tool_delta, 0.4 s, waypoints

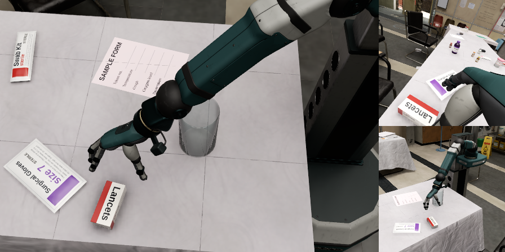R -152 849 385, -8 92 -39, -98 0 21, 96, tips 15 -12 123, 21 106 124, 4 106 125. Camera 986, 1 86 51, 100 -1 0

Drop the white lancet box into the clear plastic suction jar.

R491531561498506505500t500500500i500500500
